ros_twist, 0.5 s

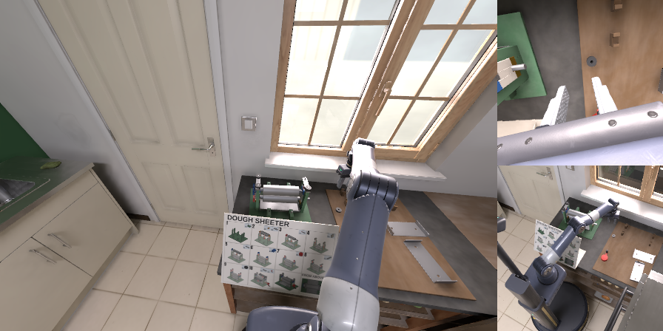R 672 -254 206, 0 1 -100, 19 -98 -1, 37. Base. Camera 28 161 798, 78 8 -61, 10 -99 0

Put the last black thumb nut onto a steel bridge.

twist: {linear: {x: -0.016, y: -0.053, z: -0.214}, angular: {x: 0.01, y: 0.00, z: 0.26}}
gripper: {position: 0.037}
cmd_vel: {linear: {x: 0.000, y: 0.000}, angular: {z: 0.000}}
